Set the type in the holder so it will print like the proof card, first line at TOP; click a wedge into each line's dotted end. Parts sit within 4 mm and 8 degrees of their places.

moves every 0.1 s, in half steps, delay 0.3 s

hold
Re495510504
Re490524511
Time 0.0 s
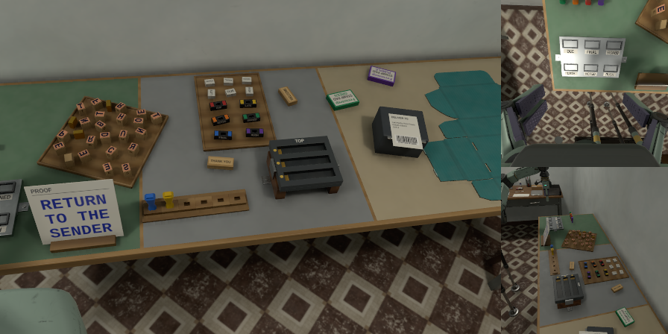C553 R351658361500600500598500518120e340629277

hold
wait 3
B504496498
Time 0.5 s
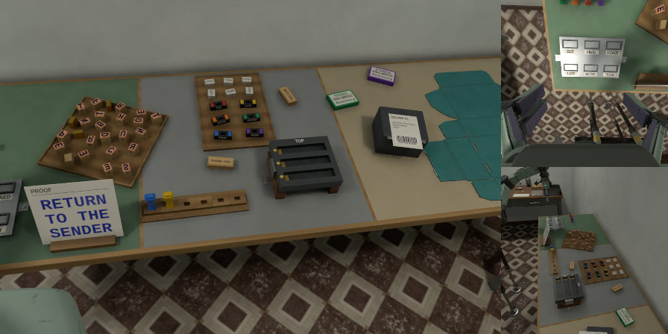C553 R351658361500600500598500518120e338632279

B512487494
B521477489
B528470486
B533465484
B534464483
B532466484
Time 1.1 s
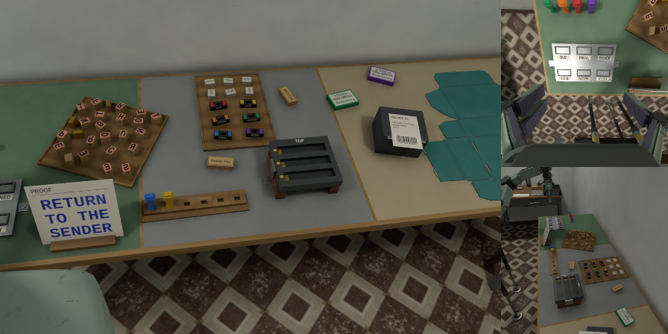C553 R359658370500600500599500516120e343632285

B527471486
B519479490
B511488494
hold
hold
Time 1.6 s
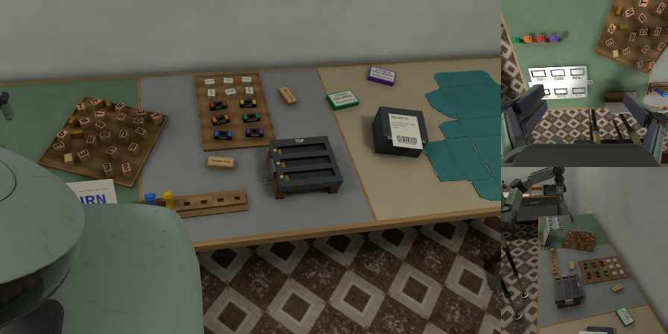C553 R382658393500600500599500510120e362632310

hold
hold
hold
hold
hold
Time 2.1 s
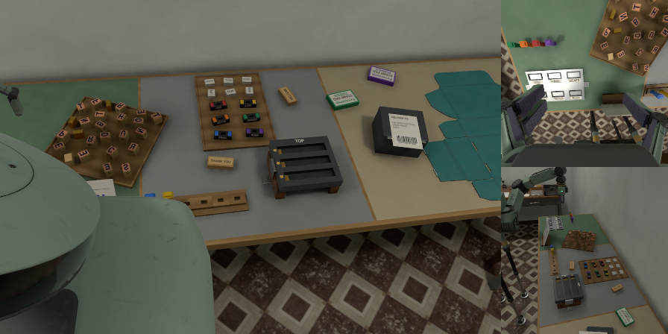C553 R384658394500600500600500510120e365632314

R504500503500506500500e503494501
R506500506498518501500e506484503
R515502515496542500500e508484518
R525504525493568499500e506496543
R536508535492588502500e510494554
R539510538491600505500e514490558
R542510538492606507500e514498561
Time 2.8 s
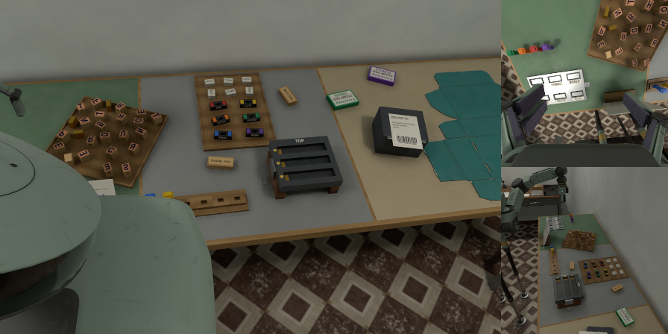C553 R386658396500600498600500495120e366630315

R540510539493608508500e516494553
R539510540494608510500e518490545
R540510539497608511500e513502543
R541510541499608510500e506516540
R542512543501610511500e503522537
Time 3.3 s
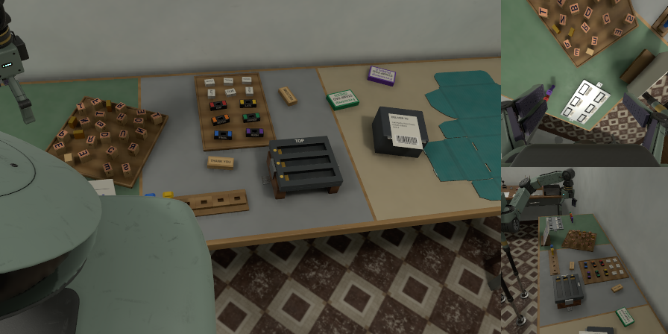C553 R396660406491599494557500418120e369628330

R542510543503610510500e503510521
R541510541505608509500e502502508
R541510541508610509500e498516508
R544512542509610509500e491538512
R542510543510608506500e488550516
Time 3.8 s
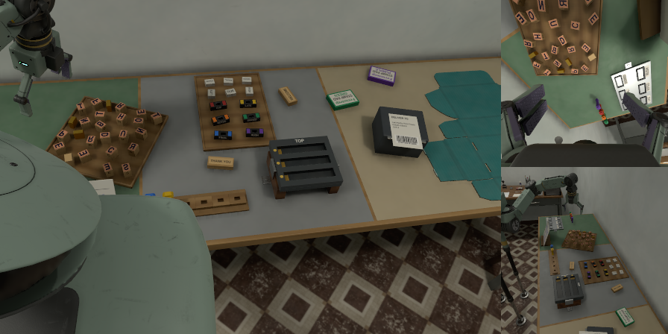C553 R407663417481598508463500407120e371631340

R544508542511608503500e487558518
R538506536510596501500e489556518
R534506532509584500500e494548517
R521504521506556499500
R513502511503530498500
